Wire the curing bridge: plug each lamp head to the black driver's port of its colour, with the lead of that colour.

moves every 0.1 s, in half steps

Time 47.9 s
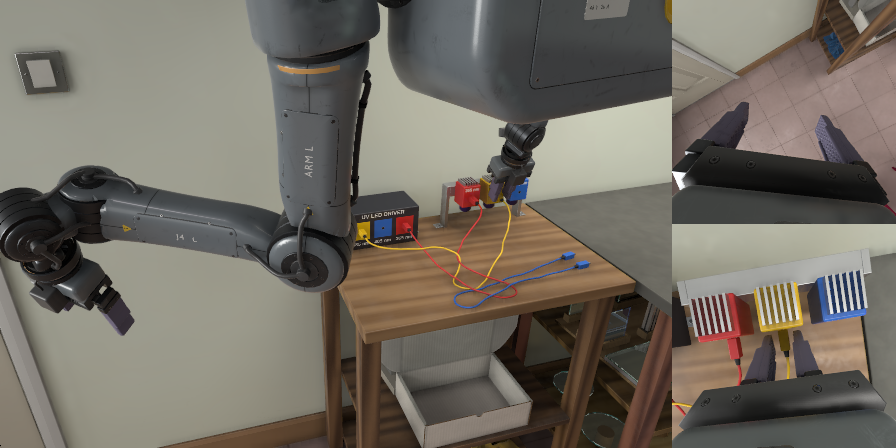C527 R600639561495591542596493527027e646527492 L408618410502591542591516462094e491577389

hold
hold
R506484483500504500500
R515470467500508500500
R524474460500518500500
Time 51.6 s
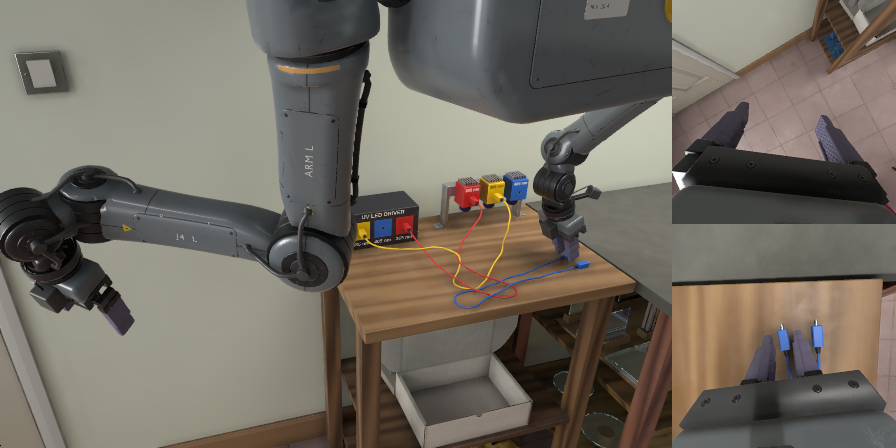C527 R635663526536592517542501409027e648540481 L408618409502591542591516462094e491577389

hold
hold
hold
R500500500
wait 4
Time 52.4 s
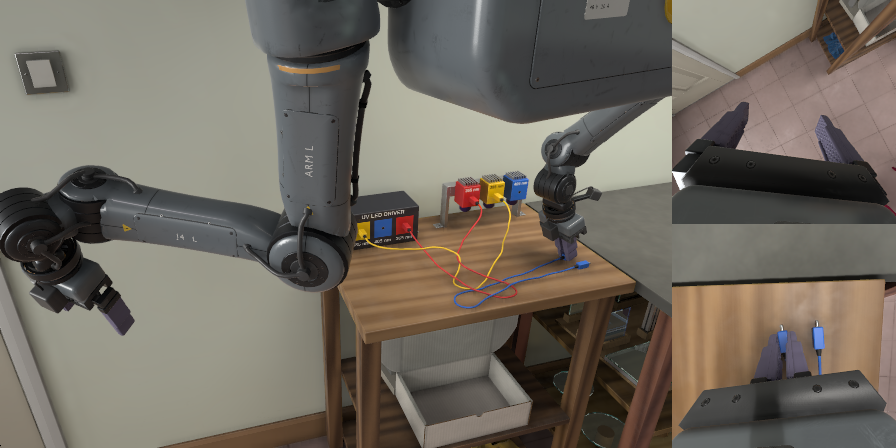C527 R636664526536592517542501409012e647541481 L408618410502591542591516462094e491577389

R486480497
R471460493500496500500
R450452492500484500500
R431454489502472501500e508476512
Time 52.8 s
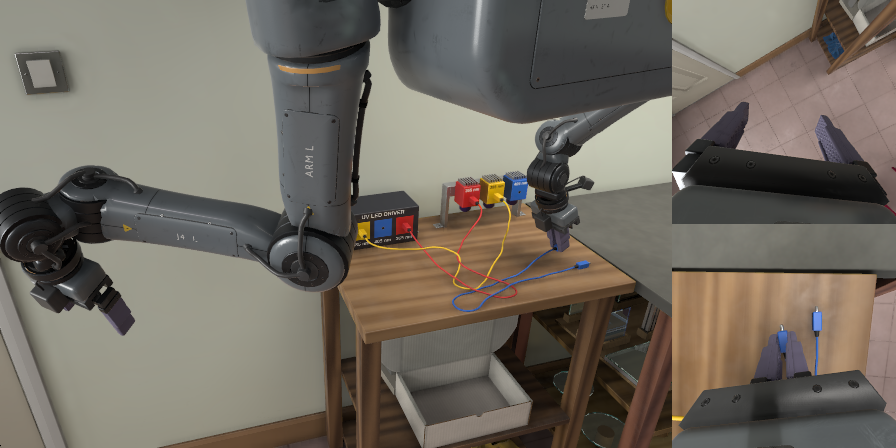C527 R627655525534592521550501413012e650538482 L408618410502591542591516462094e491577389

R417458488502466501500
R410462489502464501500
R404468487501464503500
R404472489501464503500
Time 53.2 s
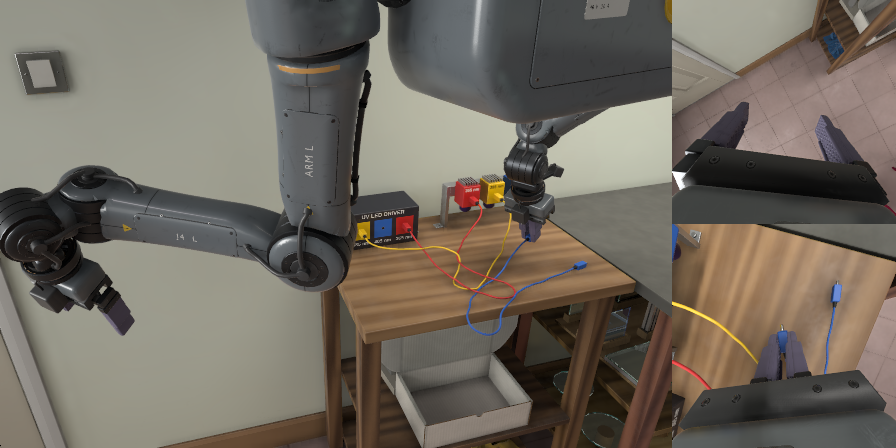C527 R607647522526592530571503430012e649535484 L408618410502591542591516462094e491577389

R403474491502464501500
R401478490502464501500
R398482492501464503500
R400484494501464503500
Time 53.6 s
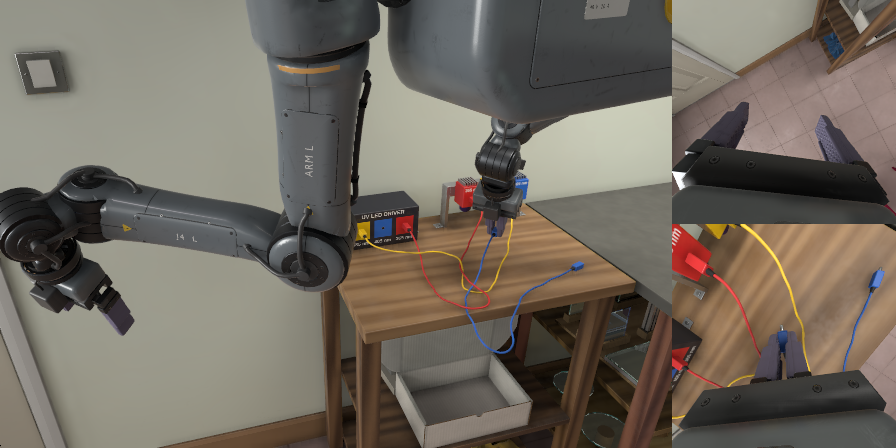C527 R585643520516592537588505452012e642538487 L408618409502591542591516462094e491577389

R399486496501464503500
R399490496499464502500
R398492498501464503500e447504523
R399496502501464503500
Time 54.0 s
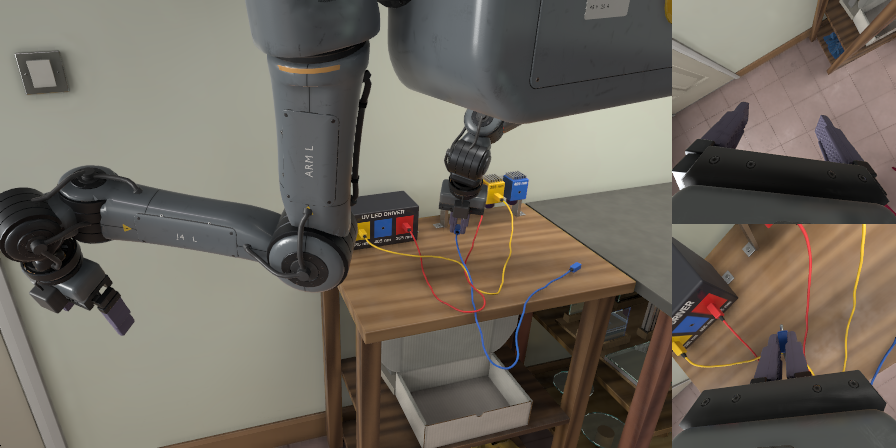C527 R563641519503591541597506478012e632540491 L408618410502591542591516462094e491577389

R399502507501464503500
R398506511499464504500
R400514516499464504500
R407522525501464503500
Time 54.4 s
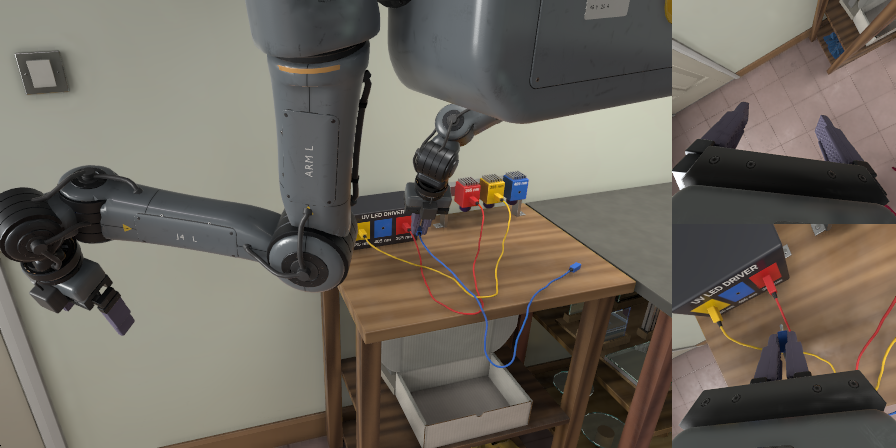C527 R541643522491592539600508505012e618541495 L408618410502591542591516462094e491577389

R424530531501468503500
R442534534499472502500
R466530528499480502500
R481522521501488503500
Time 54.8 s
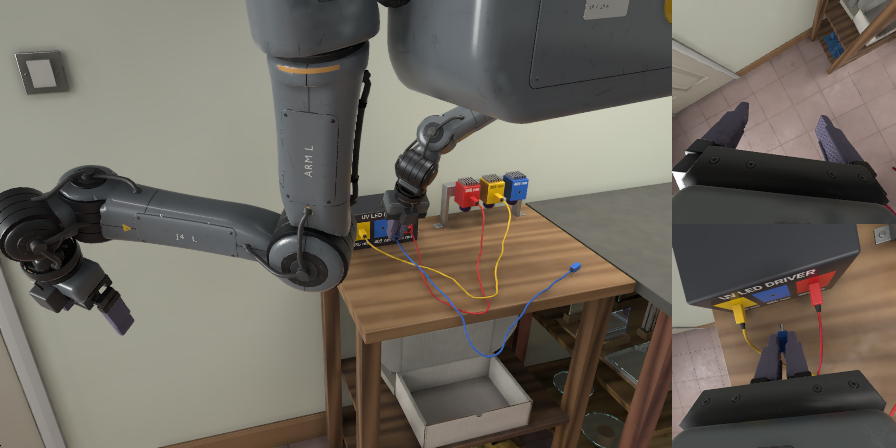C527 R530649528483591537597509523012e606542496 L408618410502591542591516462094e491577389

R492516514499492502500
R496510509
R497506507500498500500
R499506504
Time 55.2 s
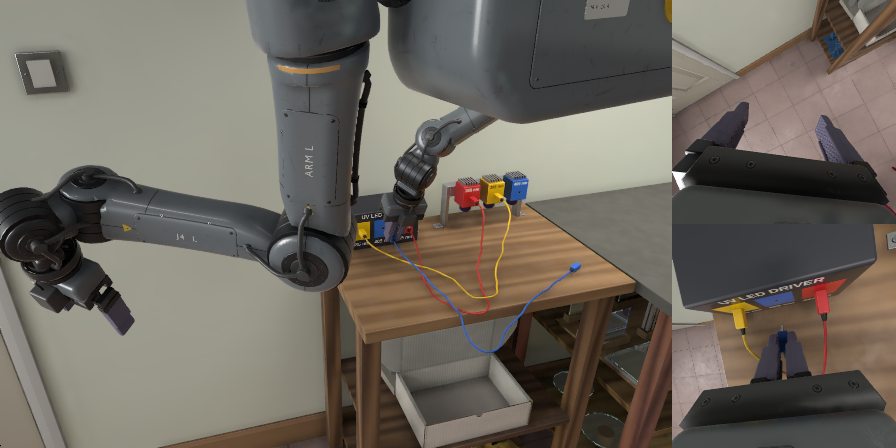C527 R529652531481591536596509527012e604543495 L408618410502591542591516462094e491577389

hold
hold
hold
R497498514
R492498527
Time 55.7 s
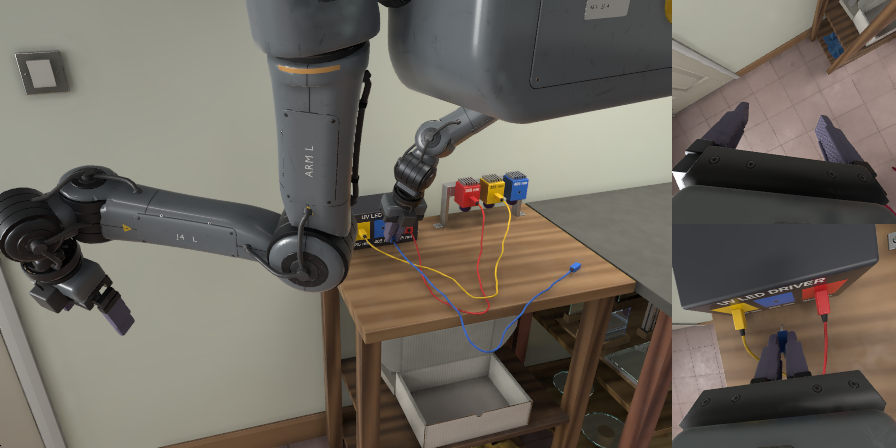C527 R529652532481591536596509527012e603543495 L408618409502591542591516462094e491577389

R489498530
R493500525
R496500518
R496498516
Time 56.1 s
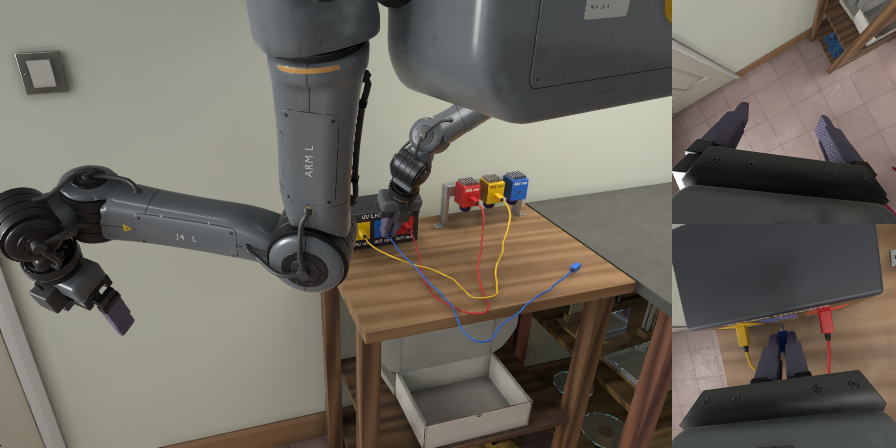C527 R527652537481591536596509527012e599542495 L408618410502591542591516462094e491577389

R496496518502500501500
R495496519504502501500
R495494526506502502500
R493490536506502502500
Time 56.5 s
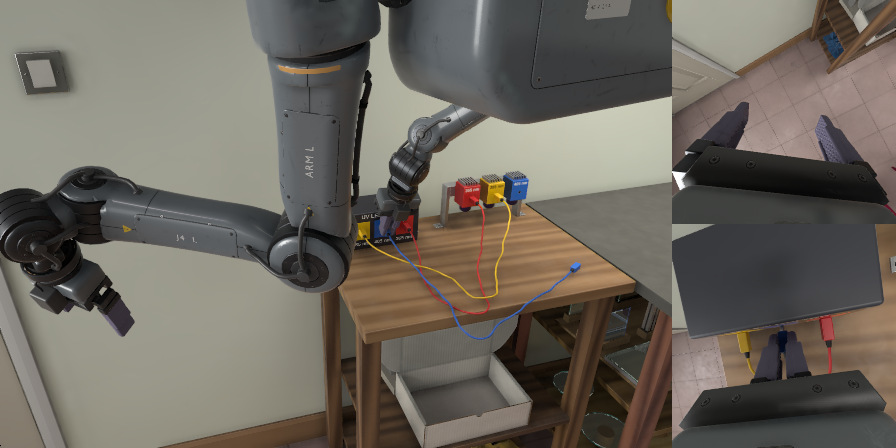C527 R526652539481591536596509527012e598542495 L408618409502591542591516462094e491577389

R493488536
R494488534507504503500
hold
hold
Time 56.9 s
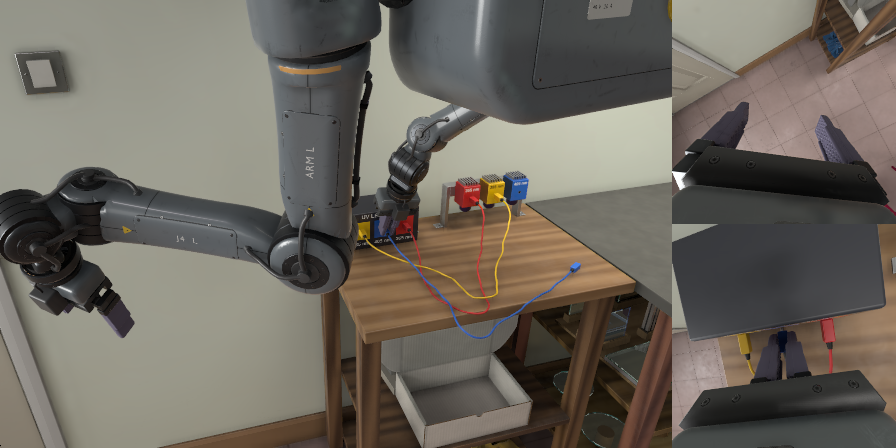C527 R526652540481591536596510526012e597542495 L408618408502591542591516462094e491577389

R494484545509504504500
R490480556514504503500
R488476566516504504500
R487474574517506506500
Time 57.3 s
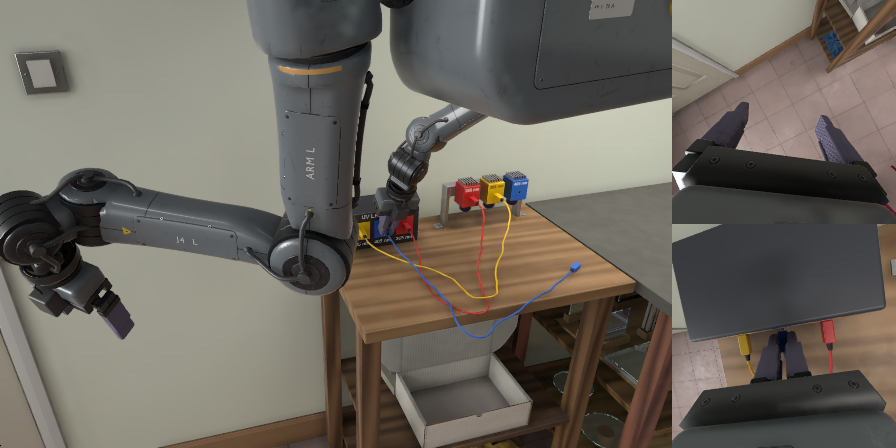C527 R526652541481591536596509527012e596542495 L408618408502591542591515462094e491577388

R488472572
hold
R492480550513506505500
R496488528507504503500
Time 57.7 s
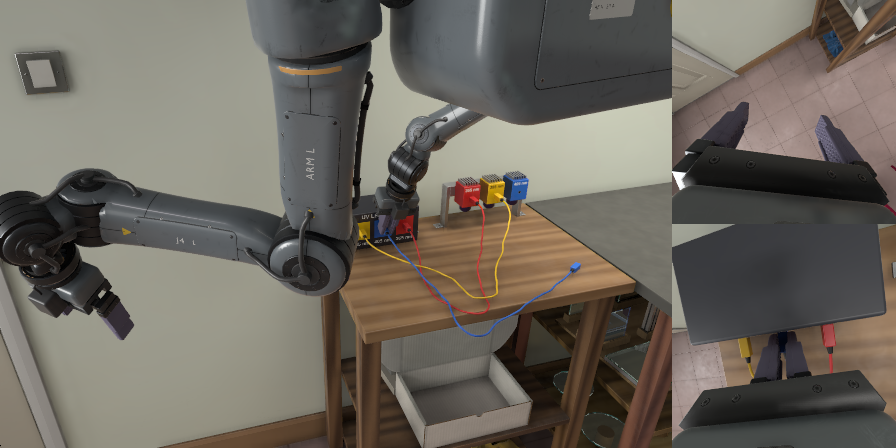C527 R526652541481591536596509527012e596542495 L408618408502591542591515462094e491577388

R498494510504502501500
R501500496500500500500
R501502492
hold
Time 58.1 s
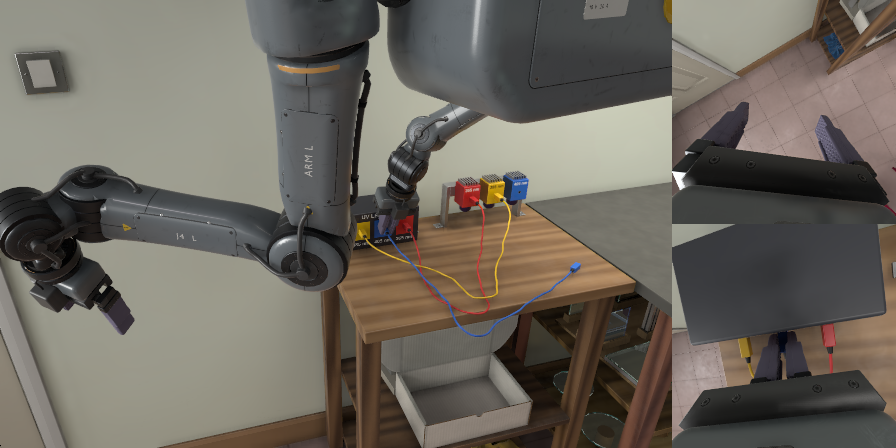C527 R526652541481591536596509527012e597543495 L408618410502591542591516462094e491577389

R501502492498500499500
hold
hold
R501500496498500499515
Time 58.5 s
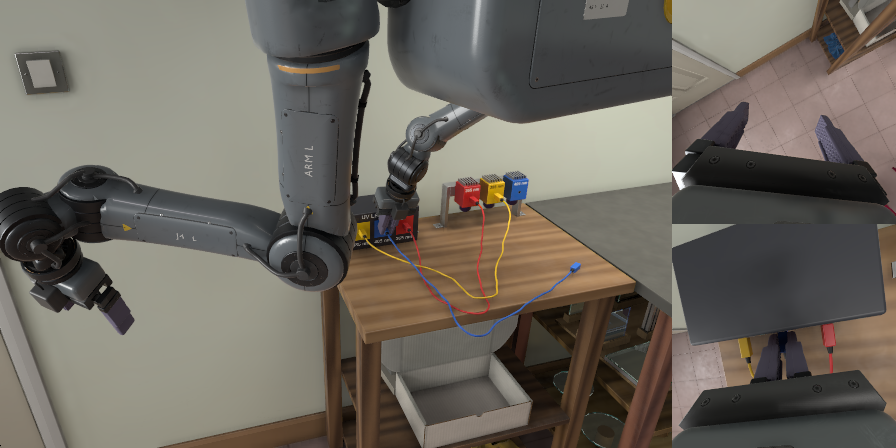C527 R526652541481591536596509527012e596543495 L408618410502591542591516462094e491577389

R500500500500500500500
hold
hold
hold
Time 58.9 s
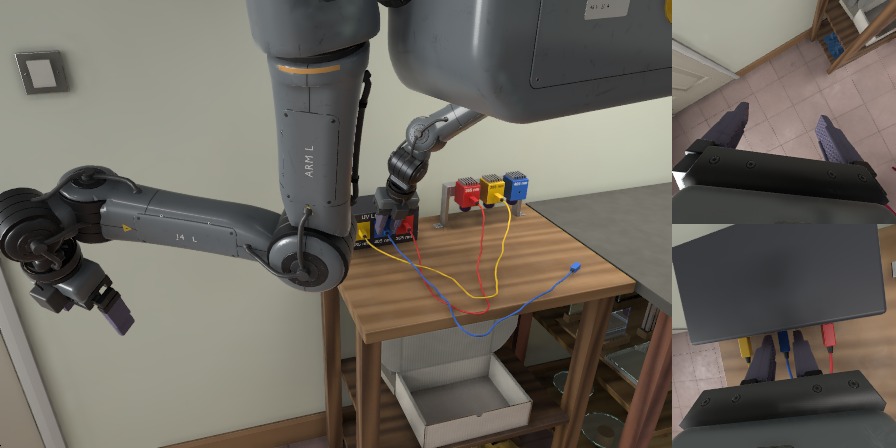C527 R526652541481591536596509527027e596543495 L408618410502591542591516462094e491577389

hold
hold
R513484488500502500500
R531468475500504500500
R555464467501512498500
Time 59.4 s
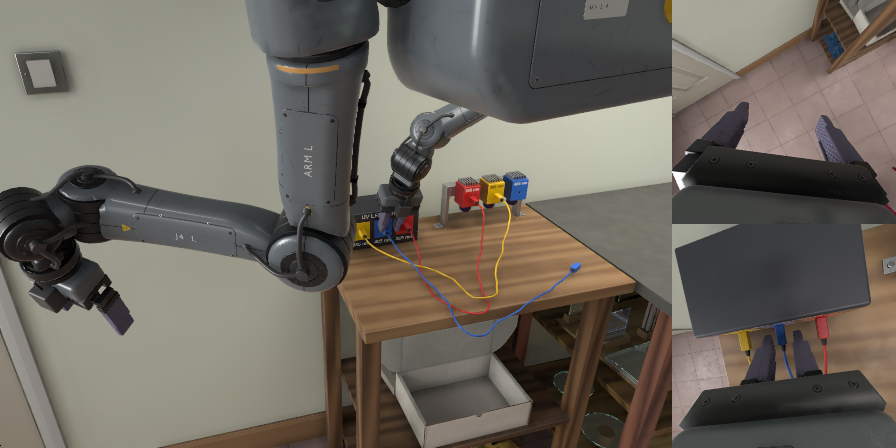C527 R529649538482591537596509525027e602541496 L408618410502591542591516462094e491577389

R576470462499518497500e578480508
R590476461499524497500
R596478466501526498500
R598484467499526497500
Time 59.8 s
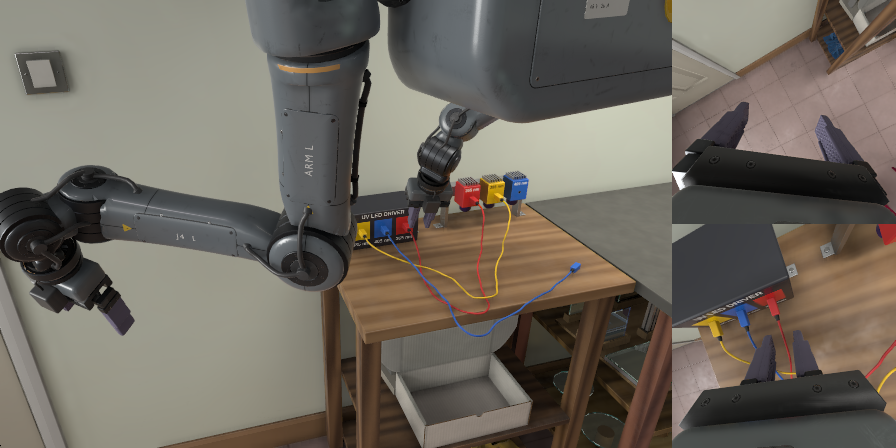C527 R547642531489591539599508509027e620537497 L408618410502591542591516462094e491576389

R600488467499526497500
R602492468499526497500
R603494471499528497500
R602496472499528497500
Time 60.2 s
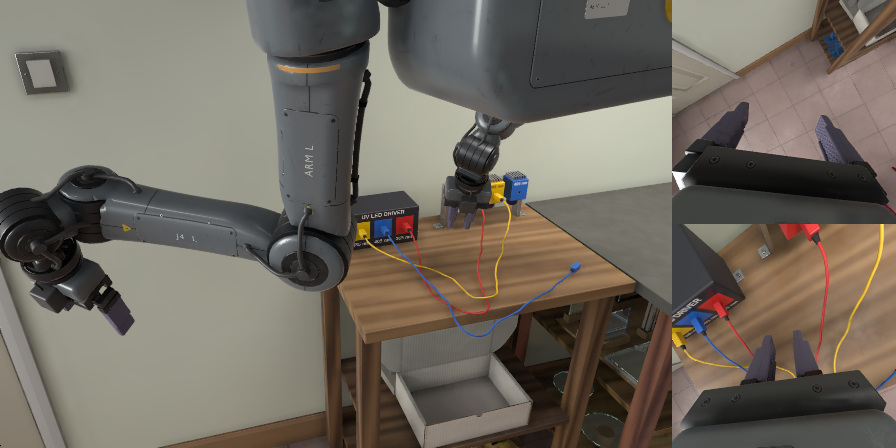C527 R570640524499592540599506488027e637534493 L408618410502591542591516462094e491576389

R602498472500526496500
R605502471500526496500
R604504473499526497500
R604508475499526497500
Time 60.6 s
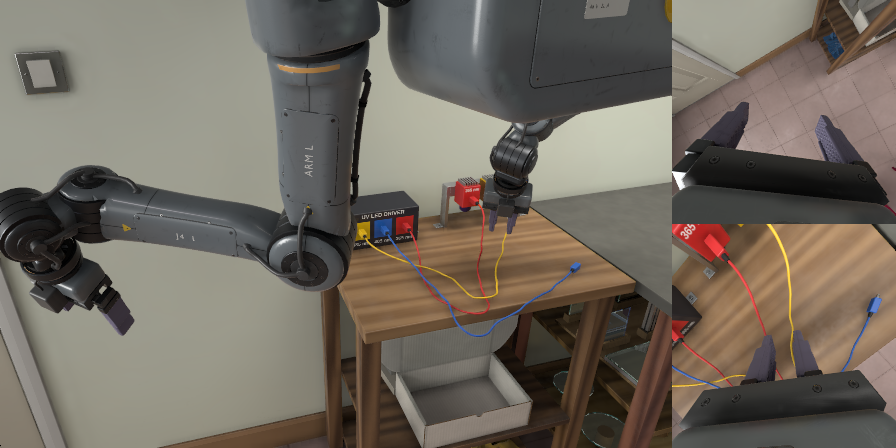C527 R593640517509592538595504469027e650530487 L408618409502591542591516462094e491576389

R604512475499526497500
R601516476499526497500e539474481
R601520476498526499500
R597528481498526499500
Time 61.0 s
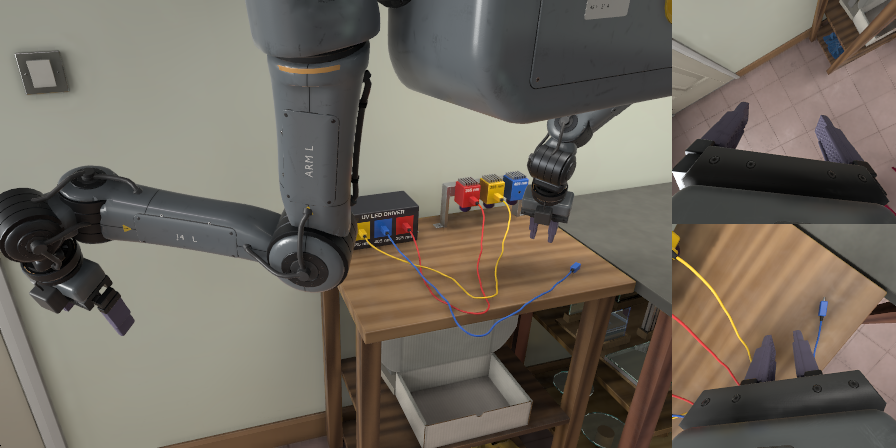C527 R615643512518592535587502450027e660524482 L408618410502591542591516462094e491577389

R590536483497524497500
R566536491499520497500
R542532497500514500500
R523526500500508500500
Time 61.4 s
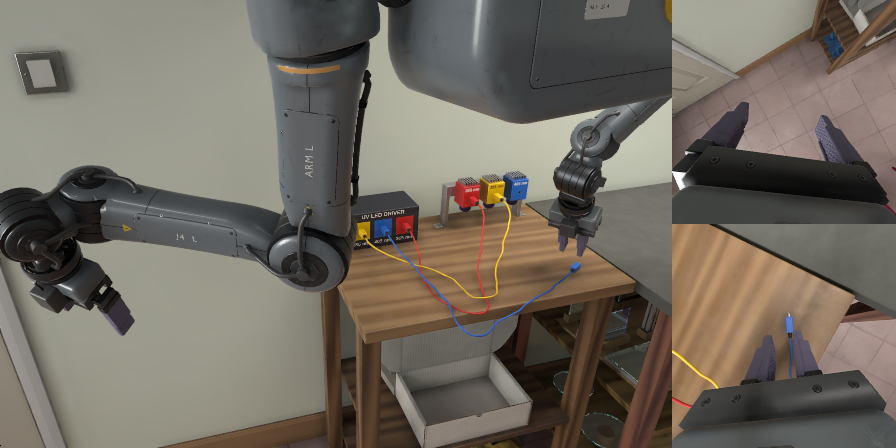C527 R630651510524592531578501438027e662525479 L408618410502591542591516462094e491577389

R512520502498504499500
R504514501
R502510501500502500500
hold
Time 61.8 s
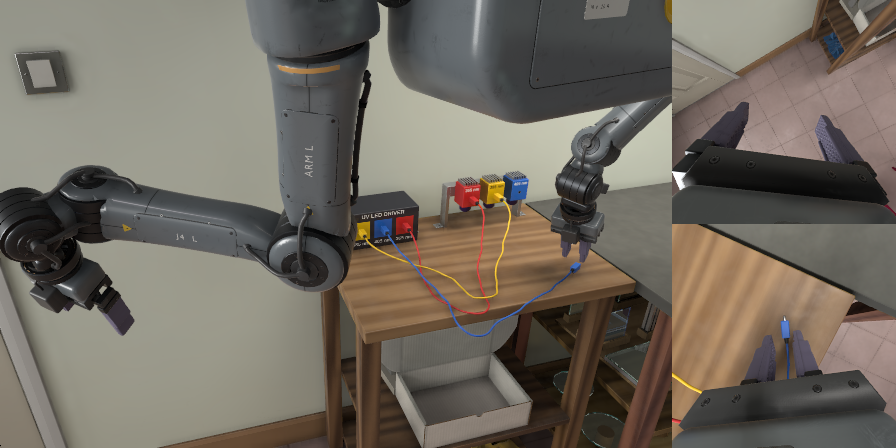C527 R632655510525592530577500436027e661527479 L408618410502591542591516462094e491577389

hold
hold
R503512503501506498500
R507524505501512498500
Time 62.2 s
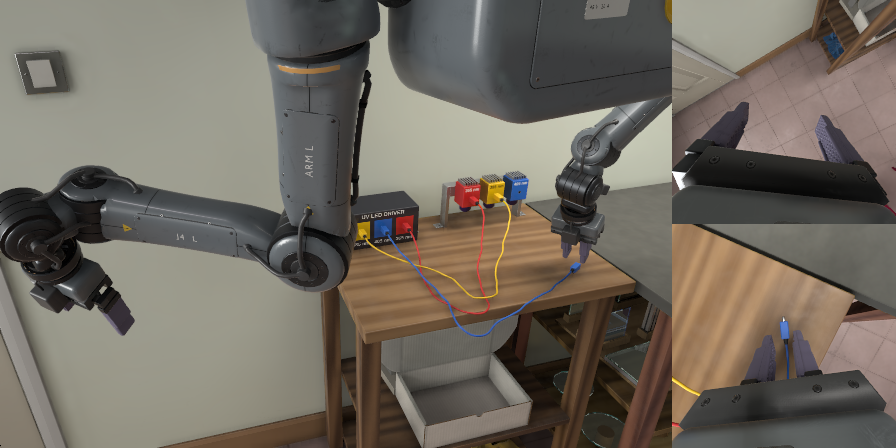C527 R633656511526592529575500434027e660528479 L408618410502591542591516462094e491577389

R508532507500512500500
R512534509500508500473
R508528507500504500500
R505518504
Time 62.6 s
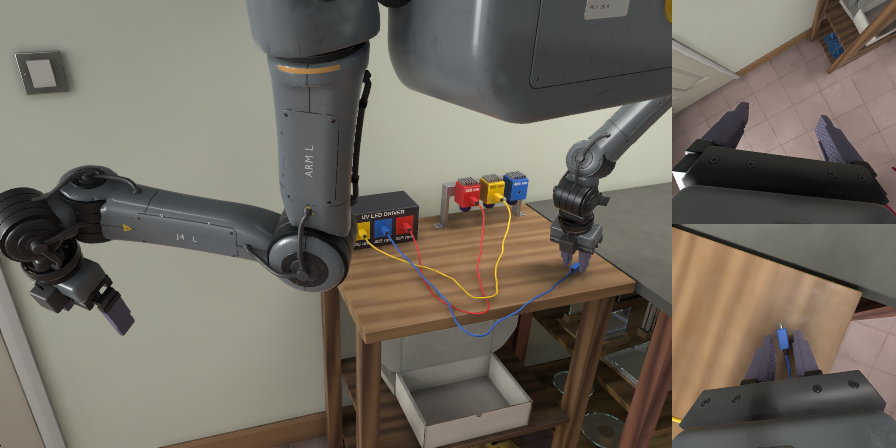C527 R635663512528592528571500429027e656533480 L408618410502591542591516462094e491577389

hold
R502502501
hold
hold
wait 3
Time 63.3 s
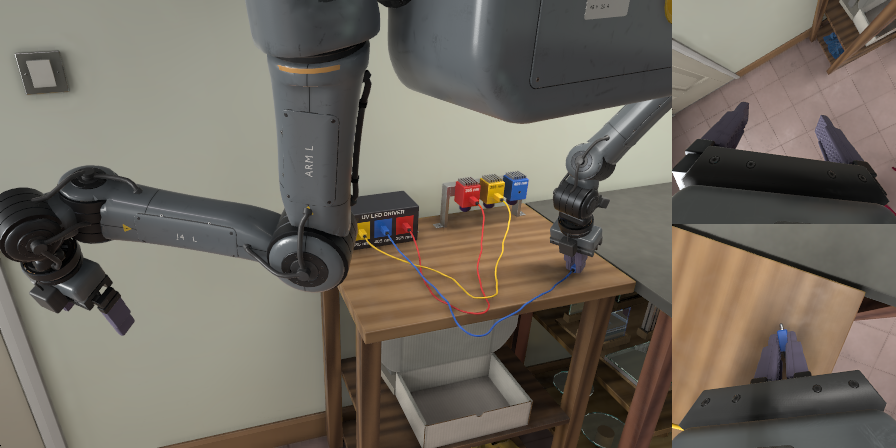C527 R635664512528592528571500430012e656534480 L408618410502591542591516462094e491577389

R498476499500498500500
R494450498500492500500
R494434504499482497500
R493428508497470497500
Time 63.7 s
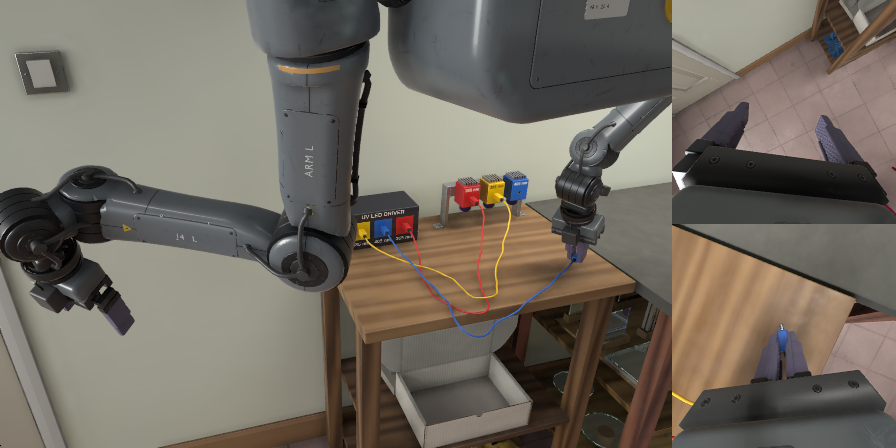C527 R634654512526592529576499435012e660527479 L408618410502591542591516462094e491577389

R490426515497464497500
R492428522497464497500
R488432536499464497500
R486440548499462497500
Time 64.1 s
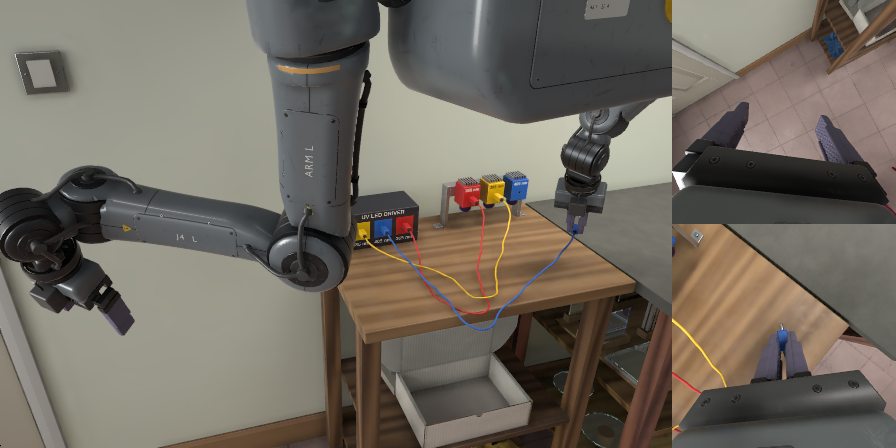C527 R632638517520592534591496458012e667516478 L408618410502591542591516462094e491577389

R484454560499462497500
R481468568499462497500
R481484574500464496500
R478500575500464496500e479508522
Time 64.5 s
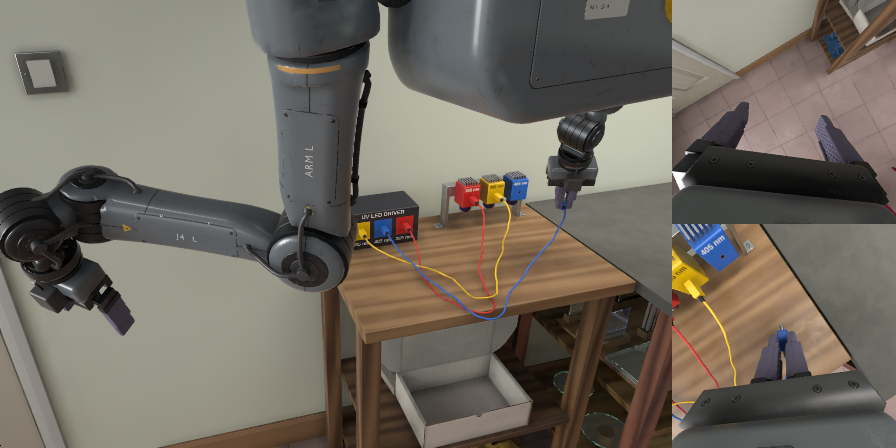C527 R628631532512592538599493485012e667513479 L408618410502591542591516462094e491577389

R476514574501462496500e473514526
R479520573501464496500
R482524564501466498500
R483524556501470498500
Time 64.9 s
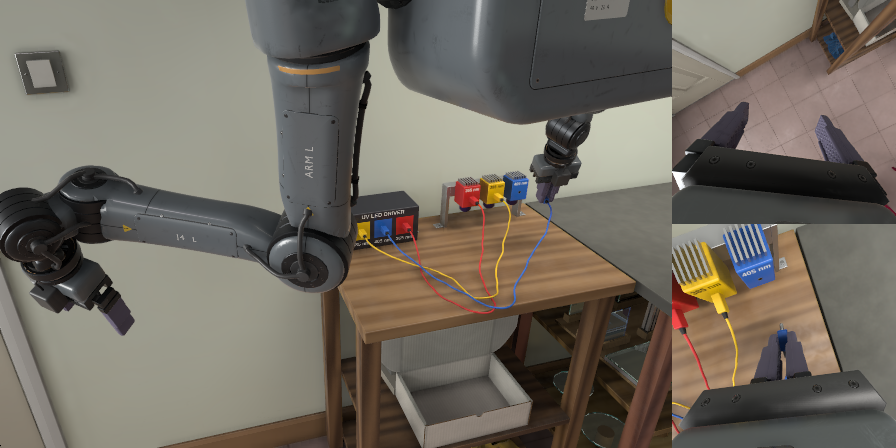C527 R623635548503592540599491513012e661517484 L408618410502591542591516462094e491577388

R486520542501478498500
R489514528501484498500
R496512518501490498500
R498508512
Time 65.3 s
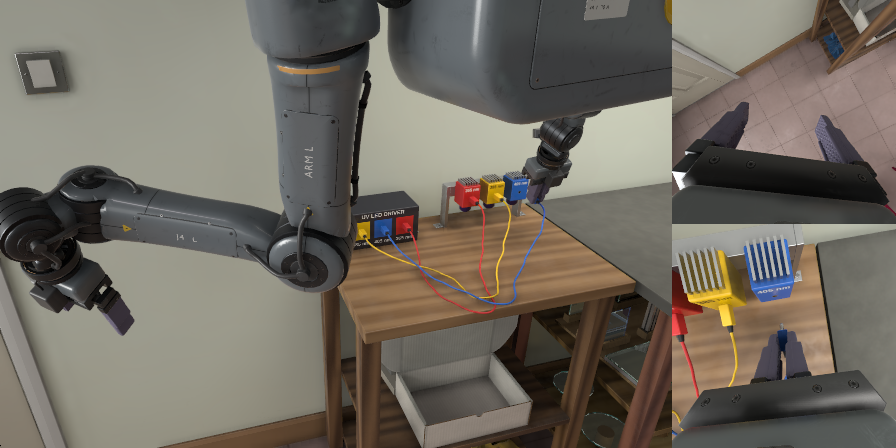C527 R621639555499591540596489526012e656520487 L408618410502591542591516462094e491577388

R497506507500498500500
R498504506500498500500
hold
hold
hold
